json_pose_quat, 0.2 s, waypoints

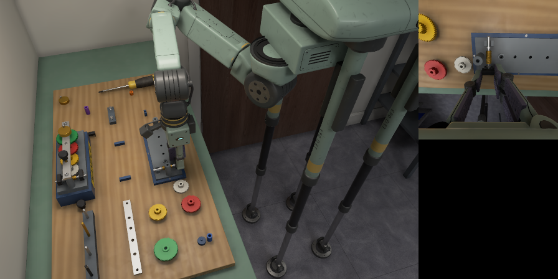R 517 80 64, 0 2 -100, -4 -100 -2, 24. Base. Camera 634 658 791, -22 -63 -74, -95 33 1
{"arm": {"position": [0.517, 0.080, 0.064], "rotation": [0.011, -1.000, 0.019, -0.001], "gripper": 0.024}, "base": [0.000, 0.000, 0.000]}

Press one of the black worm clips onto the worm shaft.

{"arm": {"position": [0.517, 0.080, 0.061], "rotation": [0.001, -1.000, 0.019, -0.002], "gripper": 0.012}}
